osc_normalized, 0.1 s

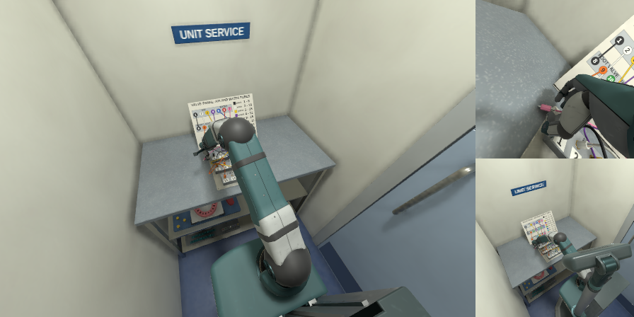R 716 116 38, -1 0 -100, 99 15 -1, 16, tips 18 25 107, 17 69 108, 6 44 75. Base. Head -19 47. Camera 16 148 740, 65 -22 -73, -32 -95 0

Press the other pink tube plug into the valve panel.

[0.000, 0.000, 0.000, 0.000, 0.000, 0.000, 0.68, 0.000, 0.000, 0.000, 0.000, 0.000, 0.000, 0.000, 0.000, 0.000, 0.000, 0.000, 0.000, 0.000, 0.000]
